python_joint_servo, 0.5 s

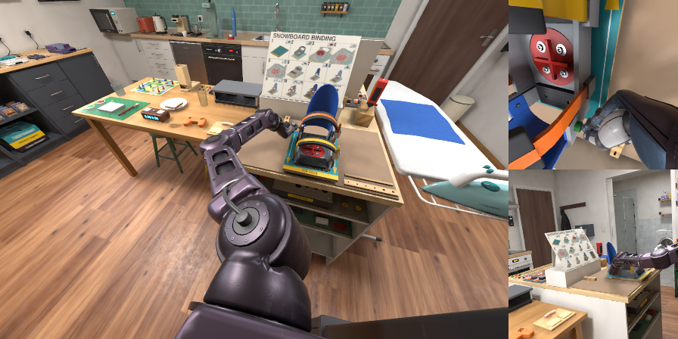R joints 63 47 104 65 86 38 29, 22 -780 89, -67 -74 0, -1 0 -100, 0, tips 11 33 104, 19 38 104, 5 40 105, -8 35 51, -18 34 46. Torso joints 650. Base. Head -78 46. Camera 69 -83 512, 14 -68 -72, -98 -20 0
arm.servo_j([1.100, 0.829, 1.823, 1.135, 1.500, 0.665, 0.501])
arm.gripper.move(0.000)
arm.move_thumb(0.011, 0.033, 0.104)
arm.move_index(0.019, 0.038, 0.104)
arm.move_middle(0.005, 0.040, 0.105)
arm.move_ring(-0.008, 0.035, 0.051)
arm.move_little(-0.018, 0.034, 0.046)
torso.move(0.650)
base.move(0.000, 0.000, 0.000)
head.move(-1.365, 0.804)

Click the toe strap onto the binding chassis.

arm.servo_j([1.103, 0.802, 1.780, 1.113, 1.460, 0.704, 0.579])
arm.move_thumb(0.012, 0.037, 0.102)
arm.move_index(0.020, 0.041, 0.105)
arm.move_middle(0.005, 0.039, 0.105)
base.move(0.000, 0.000, -0.001)
